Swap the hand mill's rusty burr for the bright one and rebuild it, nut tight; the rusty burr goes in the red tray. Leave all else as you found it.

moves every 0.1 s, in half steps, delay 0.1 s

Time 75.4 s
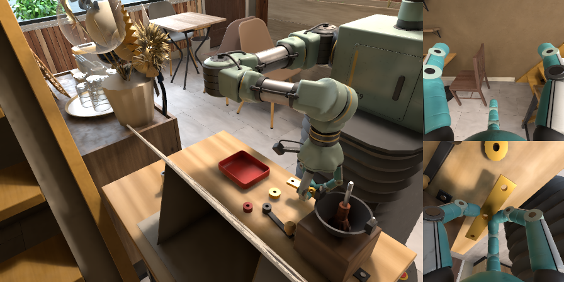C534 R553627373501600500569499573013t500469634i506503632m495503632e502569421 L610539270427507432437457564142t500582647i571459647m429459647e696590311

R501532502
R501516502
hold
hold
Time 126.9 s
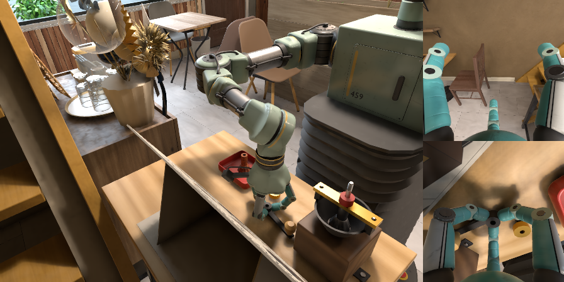C534 R525633367501600500552500585016t500484632i514508632m486508632e497570432 L610539270427507432437457564142t500582647i571459647m429459647e696590311

R501426504500496500500
R501400504500490500500
R501382504500486500500
R501372502500482500500
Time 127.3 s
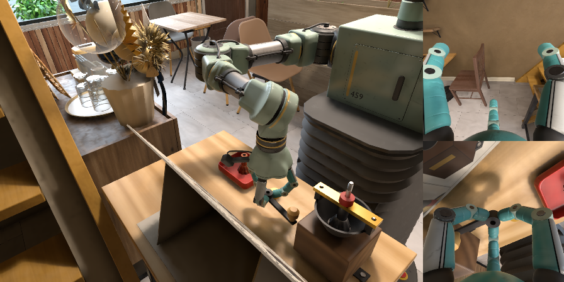C534 R525620367500600500549500587016t500484632i514508632m486508632e497562432 L610539270427507432437457564142t500582647i571459647m429459647e696590311

R501370502500482500500
R503370501500480500500
R508370497500480500500
R522378484500476500500
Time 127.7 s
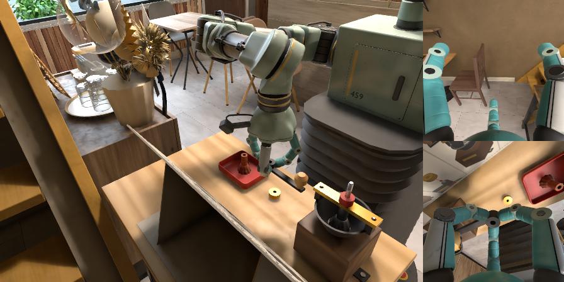C534 R525597367500600500538500592016t500484632i514508632m486508632e499546432 L610539270427507432437457564142t500582647i571459647m429459647e696590311

R537390466500476500500
R559418444500476500500e559450436
R575446428500478500500
R586474418499478498500
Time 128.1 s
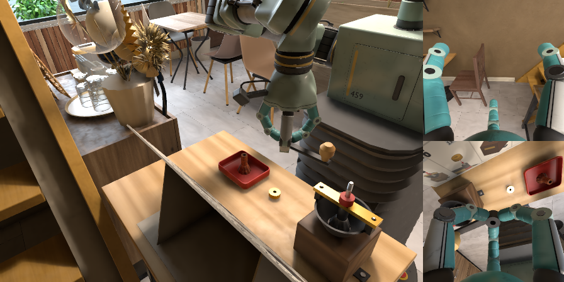C534 R532579360500600501524499597016t500484632i514508632m486508632e507532427 L610539270427507432437457564142t500582647i571459647m429459647e696590311

R588490416498480501500
R583498421498480501500
R574502433498482501500
R555514452497486499500
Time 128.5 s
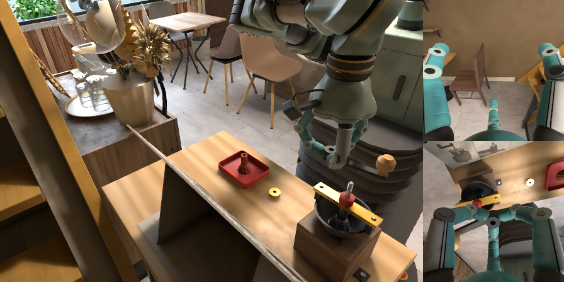C534 R547577344500600501512499599016t500484632i514508632m486508632e521529411 L610539270427507432437457564142t500582647i571459647m429459647e696590311

R536528469497490499500
R518526485
R507512496
hold
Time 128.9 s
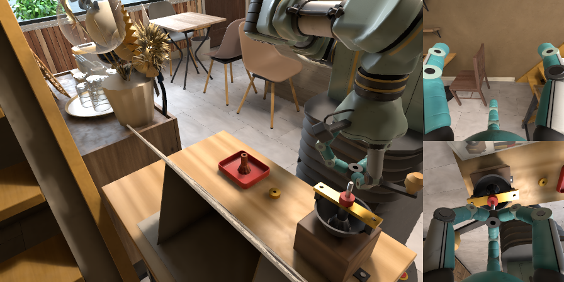C534 R554582338500600500506500600016t500484632i514508632m486508632e527532404 L610539270427507432437457564142t500582647i571459647m429459647e696590311

hold
hold
R501508504
R499518503
R499522503
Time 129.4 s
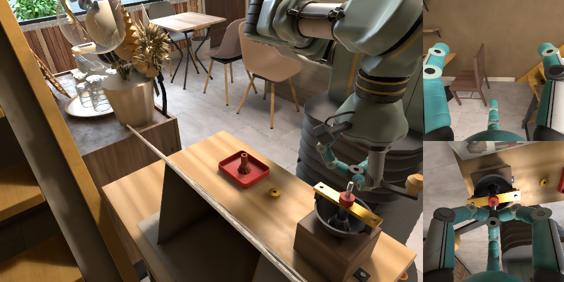C534 R554583338500600500506500600016t500484632i514508632m486508632e527532403 L610539270427507432437457564142t500582647i571459647m429459647e696590311

R499518503
R501510504
hold
hold
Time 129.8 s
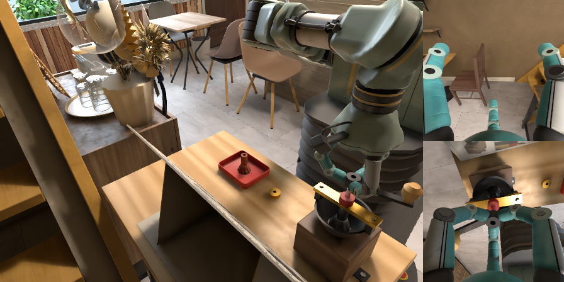C534 R554586338500600500506500600016t500484632i514508632m486508632e526535403 L610539270427507432437457564142t500582647i571459647m429459647e696590311

hold
R501516504
R501532504
R501538504
R499528503i481489484m520487480
